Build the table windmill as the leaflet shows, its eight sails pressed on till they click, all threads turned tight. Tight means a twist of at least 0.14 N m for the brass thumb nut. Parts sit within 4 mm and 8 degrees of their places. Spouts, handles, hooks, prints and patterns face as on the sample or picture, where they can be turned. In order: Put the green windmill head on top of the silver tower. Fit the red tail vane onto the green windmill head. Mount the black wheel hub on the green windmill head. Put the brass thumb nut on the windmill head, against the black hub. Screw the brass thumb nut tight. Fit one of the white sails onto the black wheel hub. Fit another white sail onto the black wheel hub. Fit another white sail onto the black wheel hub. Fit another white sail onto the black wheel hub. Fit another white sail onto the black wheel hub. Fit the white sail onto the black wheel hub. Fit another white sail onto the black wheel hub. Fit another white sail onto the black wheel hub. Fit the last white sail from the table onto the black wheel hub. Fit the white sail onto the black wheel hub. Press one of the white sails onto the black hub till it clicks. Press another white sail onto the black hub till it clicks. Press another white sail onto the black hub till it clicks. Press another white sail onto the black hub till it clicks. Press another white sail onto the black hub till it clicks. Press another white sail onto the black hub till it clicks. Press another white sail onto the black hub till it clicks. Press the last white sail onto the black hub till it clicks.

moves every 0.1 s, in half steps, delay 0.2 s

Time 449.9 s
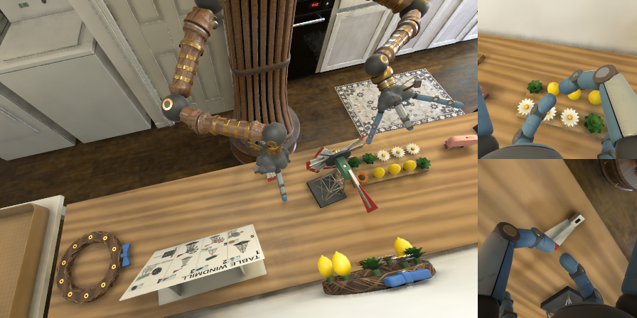C562 R518725354500600500596500530017t500481663i646500657m500519663r354500658e423662398 L649685373539538417448435445013t500516663i646500658m500484663r354500658e684655515

R499540503
R499546503e507514506
R499538503
R498522501
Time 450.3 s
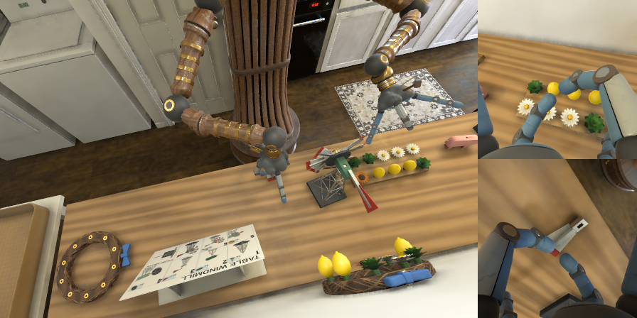C562 R518732354500600500596500530017t500481663i646500657m500519663r354500658e423664399 L649685373539539417448435445013t500516663i646500658m500484663r354500658e684655515

R498508501
R498502501
hold
hold
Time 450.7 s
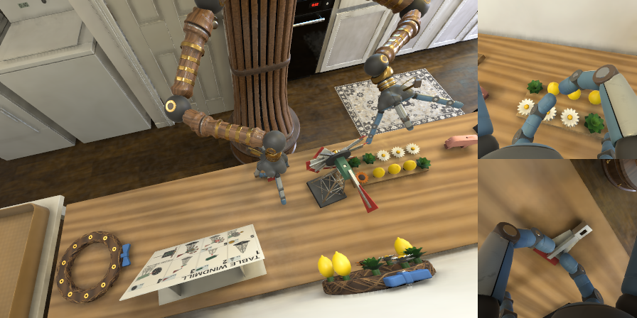C562 R518736354500600500596500530017t500481663i646500657m500519663r354500658e424666400 L649685373539538417448435445013t500516663i646500658m500484663r354500658e684655515

Rt500503500m500497500
Rt500505500m500495500
Rt500505500m500495500
Rt500505500m500495500
Rt500505500m500495500
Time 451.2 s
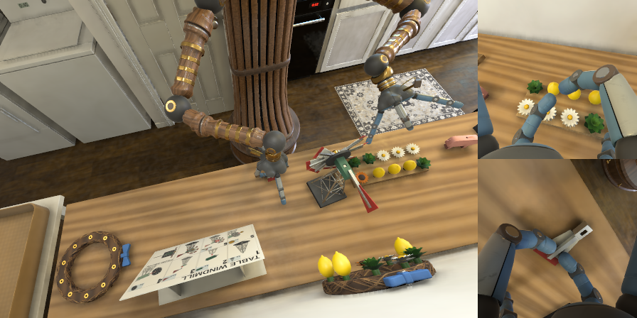C562 R518736354500600500596500530011t500485663i646500657m500516663r354500658e424666400 L649685373539538417448435445013t500516663i646500658m500484663r354500658e684655515

Rt500505500m500495500
Rt500501499m500499499
Rt500502497i497500502m500496496r502500502
Rt500503496i493500506m500495495r505500504
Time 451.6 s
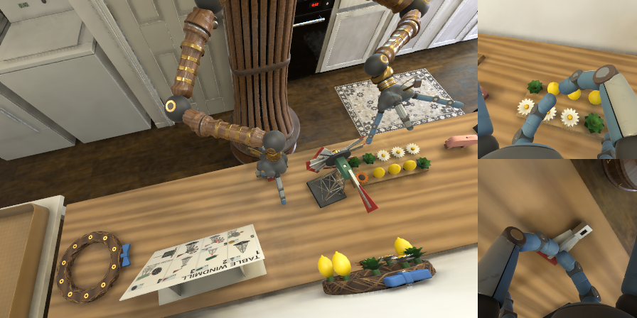C562 R518736354500600500596500530002t500489664i646500657m500512664r354500658e424666400 L649685373539538417448435445013t500516663i646500658m500484663r354500658e684655515

Ri492500506m500494496r506500506
Rt500503498i492500506m500495497r506500505
Ri492500506r507500505
Ri494500504r504500503
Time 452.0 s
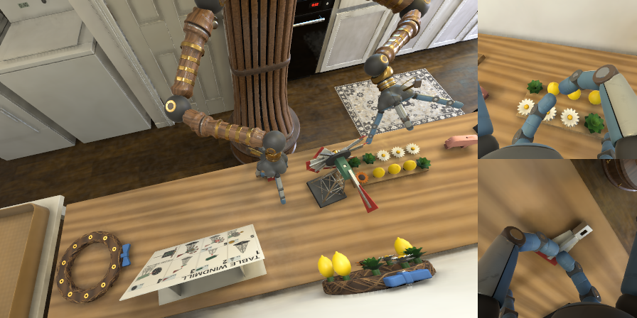C562 R518736354500600500596500530002t500489662i639500663m500511662r358500662e424666400 L649685373539538417448435445013t500516663i646500658m500484663r354500658e684655515

Ri502500498r498500498
Ri502500498r498500498
Ri502500498
Ri502500498
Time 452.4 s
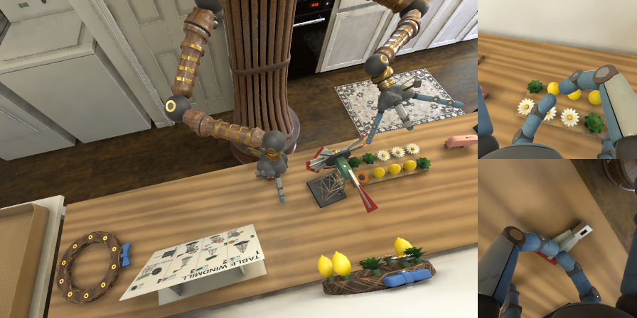C562 R518736354500600500596500530002t500489663i635500666m500511662r367500668e424666400 L649685373539538417448435445013t500516663i646500658m500484663r354500658e684655515

Rr498499498
Rr498499498
Ri502500498
hold
hold
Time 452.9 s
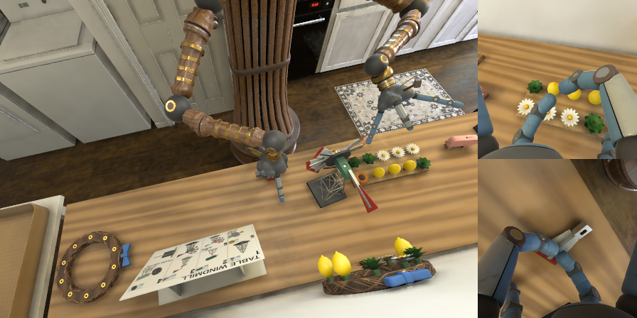C562 R518736354500600499596500530002t500489663i637500663m500511662r369500670e424666400 L649685373539538417448435445013t500516663i646500658m500484663r354500658e684655515

hold
R499488503
R499474503
R501450502501502497500i502500498r498501499
R505430502500508496500
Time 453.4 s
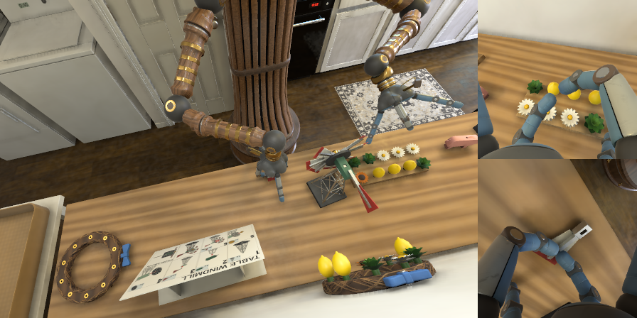C562 R518735354500600499596500530001t500489663i639500662m500510662r371499671e423666400 L649685373539538417448435445013t500516663i646500658m500484663r354500658e684655515

R509424507502516488500i501500499r498501499
R515428509503524480500r498500499e484502509
R514440507503528475500r498500499e481512516
R514450507503530475500
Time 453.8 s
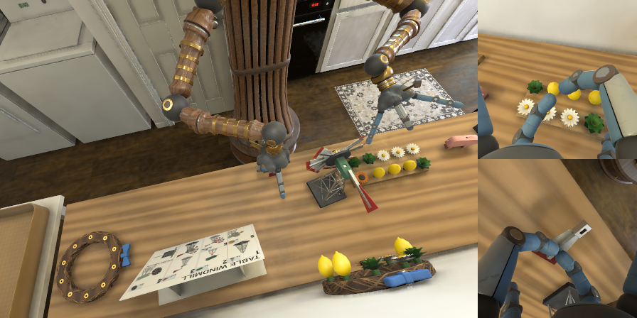C562 R520722354505600500597495523001t500489663i640500660m500510662r370500671e422663399 L649685373539538417448435445013t500516663i646500658m500484663r354500658e684655515

R519456510505530476500
R522460511505528476500
R523460510507528475500
R523462510509528475500
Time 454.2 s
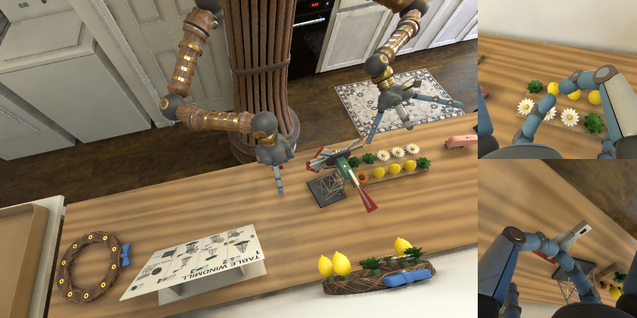C562 R524710356522597499597478501001t500489663i640500660m500510662r369500670e418667403 L649685373539538417448435445013t500516663i646500658m500484663r354500658e684655515

R523460510509526475500
R524462512510526477500
R525462514512526476500e506526519
R524462512514524475500e506526519
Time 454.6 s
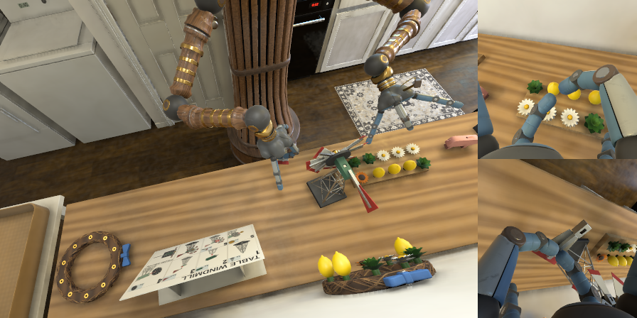C562 R530701358540592498590461479001t500489663i640500660m500510662r369500669e418674409 L649685373539538417448435445013t500516663i646500658m500484663r354500658e684655515

R524460512514524475500e508528520
R524462512515524474500
R523462510515522474500
R524462512515522474500
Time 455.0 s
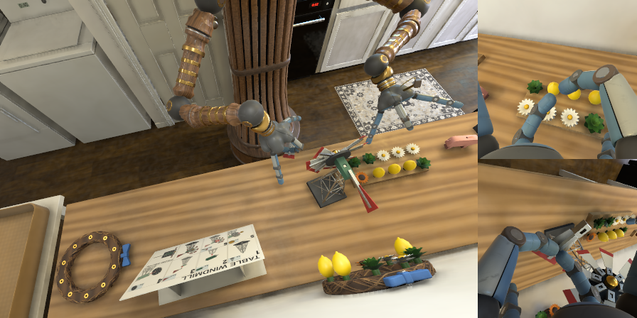C562 R537693360555584498575449458001t500489663i640500660m500510662r369500669e420680413 L649685373539538417448435445013t500516663i646500658m500484663r354500658e684655515

R524462512518522475500
R524460512520520475500
R527462513520518475500
R526462511520520475500
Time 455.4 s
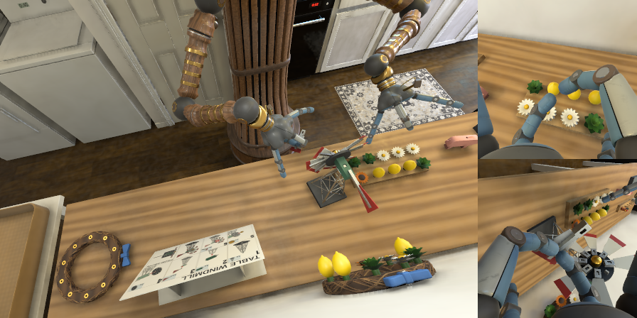C562 R543684362569572497556444439001t500489663i640500660m500510662r369500669e423687418 L649685373539538417448435445013t500516663i646500658m500484663r354500658e684655515

R524462512520518475500
R525462514522516474500
R524462512524516475500e519522520
R526462511524514475500e520522518
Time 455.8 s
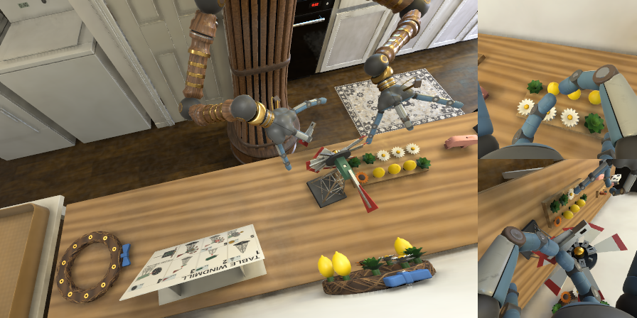C562 R549675365581559497536446424001t500489663i640500660m500510662r369500669e428693423 L649685373539539417448435445013t500516663i646500658m500484663r354500658e684655515

R526462511524514473500e523524521
R524464512524512475500
R524462512524512475500
R524462512524510475500
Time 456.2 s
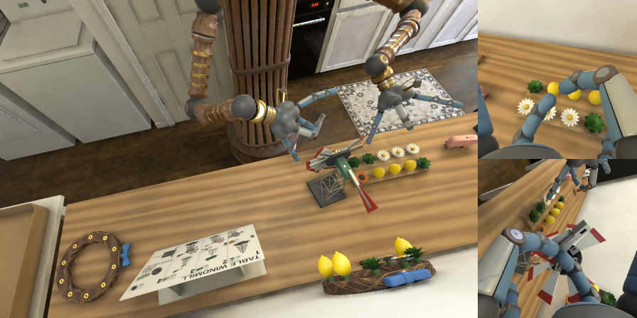C562 R556667367590544497518457411001t500489663i640500660m500510662r369500669e432698427 L649685373539539417448435445013t500516663i646500658m500484663r354500658e684655515

R525462514526508474500
R527462513526508474500
R529460512526508474500
R529458512526506474500
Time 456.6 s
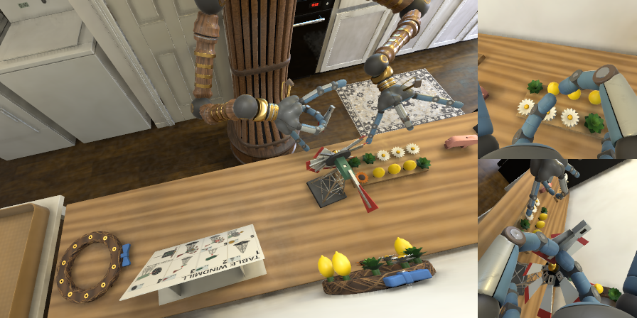C562 R562658369596528497504474404001t500489663i640500661m500510662r369500669e438703431 L649685373539538417448435445013t500516663i646500658m500484663r354500658e684655515

R531452513523504476500
R534450514517502482500
R527458513511502489500
R516472508
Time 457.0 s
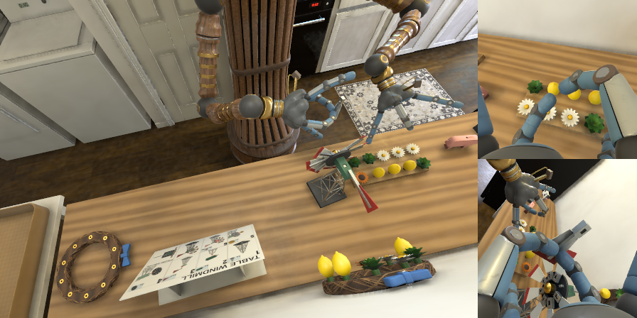C562 R569648371599511496497493400001t500489663i640500661m500510662r369500669e444706434 L649685373539538417448435445013t500516663i646500658m500484663r354500658e684655515

R507486506
R499494503499500498500
hold
hold
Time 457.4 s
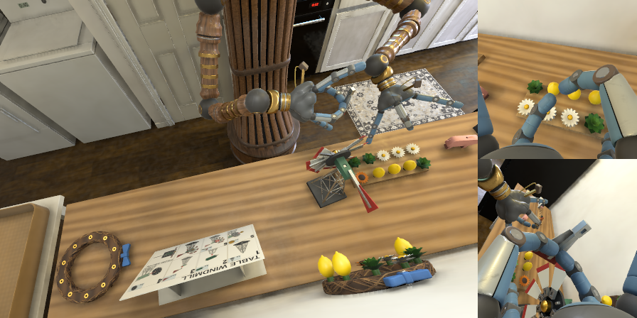C562 R574642373600507496496499400001t500489663i640500661m500510662r369500669e447704431 L649685373539538417448435445013t500516663i646500658m500484663r354500658e684655515

L491490504499500503500t500502500m500498500
L483482505498502505500t500504500m500496500
L473472507494504511500
R497498503 L468468506490506517500
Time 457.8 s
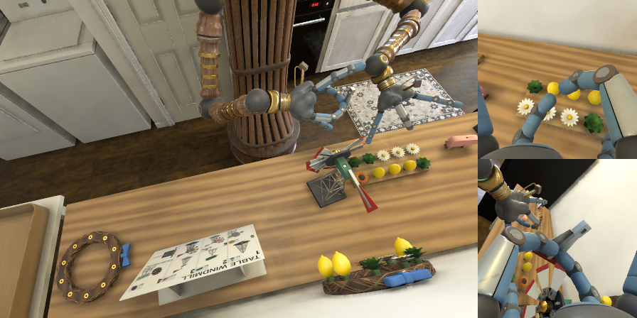C562 R574642373600506496496499400001t500489663i640500661m500510662r369500669e447705431 L649684373539539416448434445014t500517663i646500658m500483663r354500658e684655515

L471470508486508525500
L475472508484510530500e488518546
L477474507485512532500e488516550
L477476507488514533500e488512546
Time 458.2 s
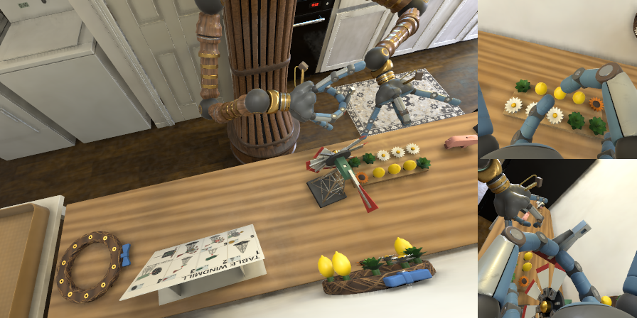C562 R574642373600506496496498400001t500489663i640500661m500510662r369500669e447705431 L642679374531537412455424452021t500520663i646500658m500480663r354500658e683656519

L479476506488512533500e491508541
L478476505489512532500e493504537
L478476505490514534500
L479478506492514533500
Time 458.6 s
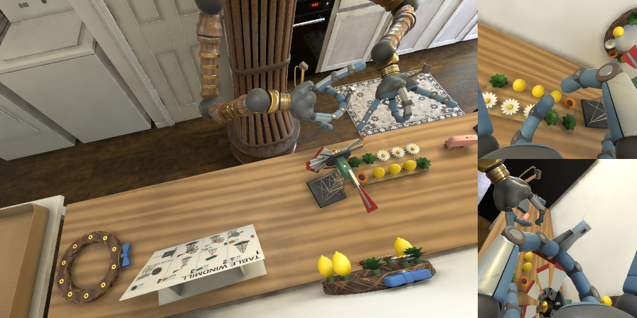C562 R574642373600506496496498400001t500489663i640500661m500510662r369500669e447705431 L638674375514534407473411463021t500520663i646500658m500480663r354500658e680659530

L479478506494514533500
L476476505494514533500
L479476506495514535500
L479478506496514534500
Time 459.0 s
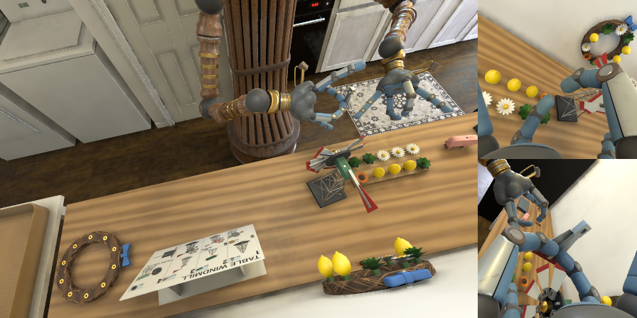C562 R574642373600506496496498400001t500489663i640500661m500510662r369500669e447705431 L632669376496530405493405470021t500520663i646500658m500480663r354500658e680657536

L478478505498514533500
L478476505498516533500
L478476505500516532500
L478478505503516533500
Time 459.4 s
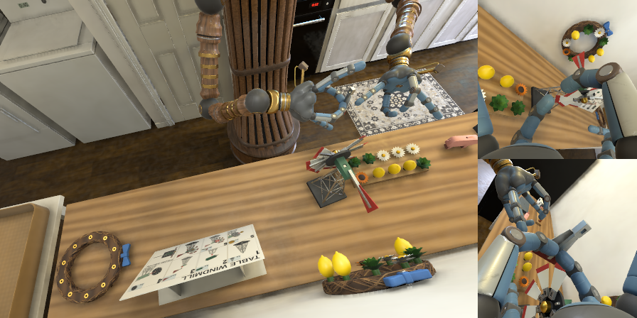C562 R574642373600506496496498400001t500489663i640500661m500510662r369500669e447705431 L628664377480524405516405473021t500520663i646500658m500480663r354500658e681652540

L476478505503518533500
L478478505502518532500
L478478505504518531500
L478478505506518532500
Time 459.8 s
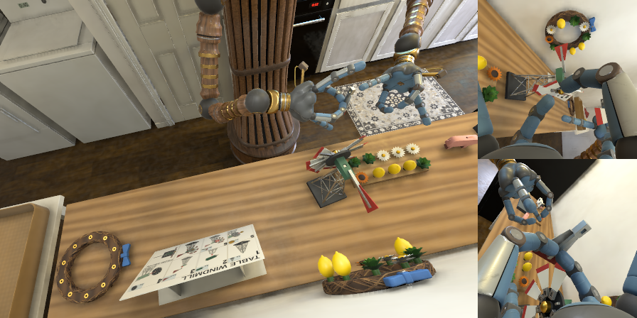C562 R574642373600506496496498400001t500489663i640500661m500510662r369500669e447705431 L623659377463518409536412468021t500520663i646500658m500480663r354500658e686638539

L476476505508518529500e520392449
L477476503508518529500
L477476503509518529500
L478478505509520529500
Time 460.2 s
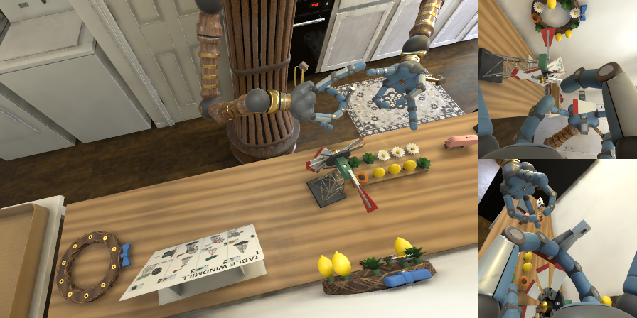C562 R574642373600506496496498400001t500489663i640500661m500510662r369500669e447705431 L618654378448511415551425459021t500520663i646500658m500480663r354500658e691618531

L476478505511520528500
L476478503511520528500
L476476503513522527500
L476478503513522527500e493450434
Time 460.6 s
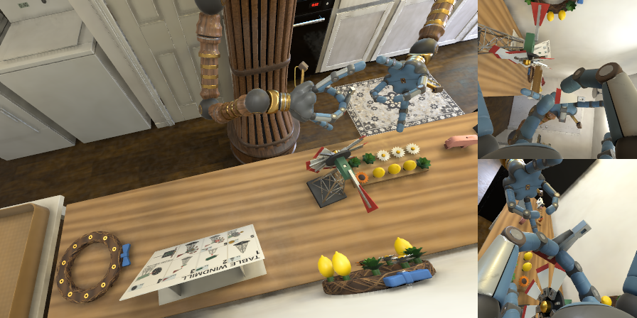C562 R574642373600506496496498400001t500489663i640500661m500510662r369500669e447705431 L613649379435504424559441445021t500520663i646500658m500480663r354500658e692599520

Re494494496 L476478503514522524500e492460437
L476478503514524524500e491472441
L476478503515524522500
L477476501515524522500
